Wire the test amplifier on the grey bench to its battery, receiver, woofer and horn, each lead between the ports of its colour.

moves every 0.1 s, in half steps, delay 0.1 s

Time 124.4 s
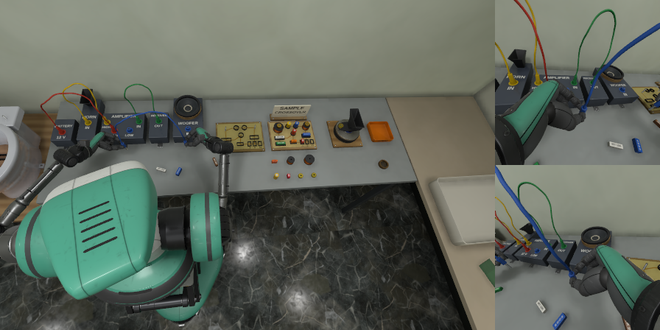C564 R461762401426567492489500599001t516535624i517556626m507545562r490543556l478542551e503766304 L391763393573567514519500402000t516465624i518445626m506455563r490457556l478459551e324730285

R500500507e509498506 L497500507500494500500
R499500517e519496516 L497502514501488502500
R498500532e530492529 L495502526499480503500
R497502542502500499500e533488538 L494504539498472501500
R498502550e532484544 L492502547498464501500
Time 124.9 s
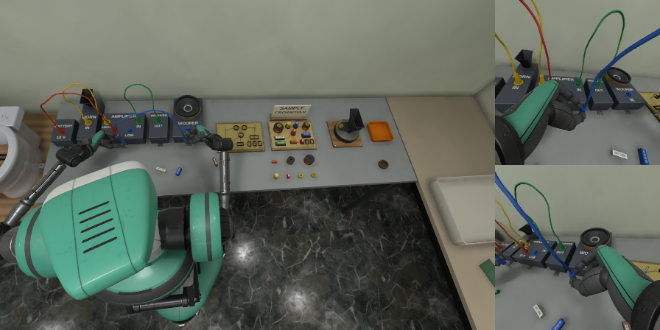C564 R461762405426567492489500599001t516535624i517556626m507545562r490543556l478542551e506765307 L390763397571568521529499404000t516465624i518445626m506455563r490457556l478459551e326733285

R498502553e518484545 L492504547499462503500
R498502553503500501500 L492502547499462503500
R498502553 L491504550499464503500
R496502554502500499500e502482546 L491504550498464504500
R497504556e515476547 L492506552498464504500
